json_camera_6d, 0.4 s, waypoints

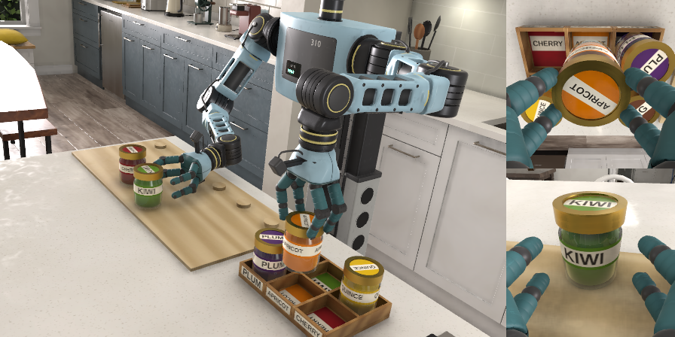R -216 30 1241, -69 37 -62, -72 -32 61, 79, tips 19 -48 131, 19 48 131, -19 48 131, -19 -48 131. L 90 86 872, -9 92 38, -59 -36 72, 52, tips 19 35 131, 19 -34 131, -19 -33 131, -19 34 131. Base. Camera 576, 9 -92 -38
{"right": {"position": [-0.216, 0.030, 1.241], "rotation": [-0.023, -0.873, -0.487, -0.723, -0.322, 0.612], "gripper": 0.079, "thumb": [0.019, -0.048, 0.131], "index": [0.019, 0.048, 0.131], "middle": [-0.019, 0.048, 0.131], "ring": [-0.019, -0.048, 0.131]}, "left": {"position": [0.090, 0.086, 0.872], "rotation": [-0.802, 0.164, -0.575, -0.591, -0.358, 0.723], "gripper": 0.052, "thumb": [0.019, 0.035, 0.131], "index": [0.019, -0.034, 0.131], "middle": [-0.019, -0.033, 0.131], "ring": [-0.019, 0.034, 0.131]}, "base": [0.000, 0.000, 0.000]}

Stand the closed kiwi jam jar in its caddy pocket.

{"right": {"position": [-0.241, 0.041, 1.217], "rotation": [-0.025, -0.873, -0.487, -0.724, -0.321, 0.611], "gripper": 0.079, "thumb": [0.019, -0.048, 0.131], "index": [0.019, 0.047, 0.131], "middle": [-0.019, 0.048, 0.131], "ring": [-0.019, -0.048, 0.131]}, "left": {"position": [0.085, 0.143, 0.895], "rotation": [-0.801, 0.161, -0.576, -0.591, -0.358, 0.723], "gripper": 0.037, "thumb": [0.018, 0.027, 0.130], "index": [0.022, -0.019, 0.128], "middle": [-0.016, -0.020, 0.129], "ring": [-0.016, 0.021, 0.129]}, "base": [0.000, 0.000, 0.000]}
